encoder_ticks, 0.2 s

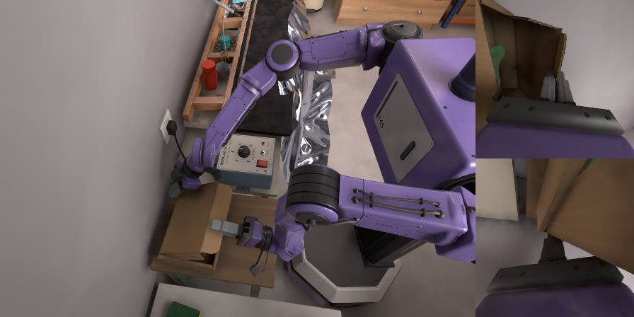R joints 83 8 61 56 -100 -38 59, 698 -25 57, 56 19 -81, -33 94 0, 0. L joints 96 -14 4 100 -49 137 -145, 553 121 142, 96 -18 23, -23 4 97, 8. Torso joints 668. Camera 483 394 882, 0 -55 -83, -100 2 -2
2992,2140,2746,2684,913,1617,2722,0,3144,1890,2095,3188,1491,3612,403,8,668

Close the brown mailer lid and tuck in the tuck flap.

2989,2141,2752,2685,912,1615,2719,3,3080,1864,2060,3108,1426,3730,334,6,668
